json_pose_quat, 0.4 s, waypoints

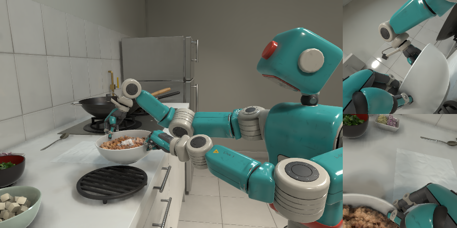R 384 -429 96, 33 43 -84, 26 -90 -36, 0, tips 11 29 81, 14 35 83, 4 36 82, -8 33 80, -18 31 71. L 343 -271 93, 32 -73 -60, -12 60 -79, 0, tips 12 -31 82, 15 -42 82, 5 -36 85, -6 -29 37, -15 -27 34. Camera 655 258 307, -58 -79 -20, -80 60 -2
{"right": {"position": [0.384, -0.429, 0.096], "rotation": [0.206, -0.955, -0.097, -0.193], "gripper": 0.000, "thumb": [0.011, 0.029, 0.081], "index": [0.014, 0.035, 0.083], "middle": [0.004, 0.036, 0.082], "ring": [-0.008, 0.033, 0.080], "little": [-0.018, 0.031, 0.071]}, "left": {"position": [0.343, -0.271, 0.093], "rotation": [0.119, -0.125, 0.886, -0.431], "gripper": 0.000, "thumb": [0.012, -0.031, 0.082], "index": [0.015, -0.042, 0.082], "middle": [0.005, -0.036, 0.085], "ring": [-0.006, -0.029, 0.037], "little": [-0.015, -0.027, 0.034]}}

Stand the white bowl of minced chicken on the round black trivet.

{"right": {"position": [0.449, -0.385, 0.088], "rotation": [0.219, -0.944, -0.155, -0.193], "thumb": [0.016, 0.060, 0.055], "index": [0.011, 0.010, 0.067], "middle": [0.003, 0.023, 0.075], "ring": [-0.007, 0.026, 0.077], "little": [-0.017, 0.030, 0.071]}, "left": {"position": [0.389, -0.238, 0.085], "rotation": [0.154, -0.172, 0.876, -0.423], "thumb": [0.015, -0.064, 0.057], "index": [0.014, -0.039, 0.082], "middle": [-0.004, -0.004, 0.054], "ring": [-0.007, -0.029, 0.037], "little": [-0.014, -0.027, 0.034]}}
